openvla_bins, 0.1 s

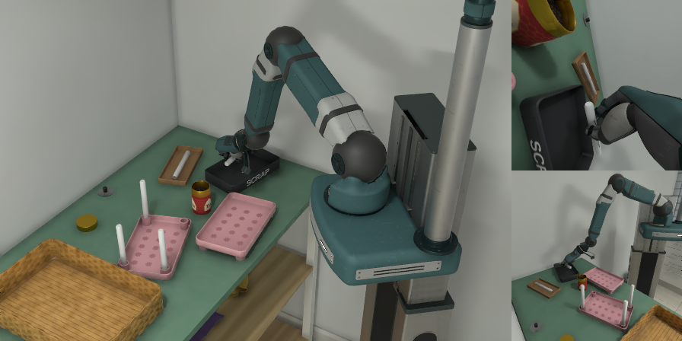R -66 -41 2195, 20 35 91, -90 -29 32, 9, tips 15 35 124, 21 60 125, 4 59 125. Base. Camera 1289, 0 -83 -56

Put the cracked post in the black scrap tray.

129 128 130 128 129 126 0 128 128 128 128 128 128 128 128 128 128 128 128
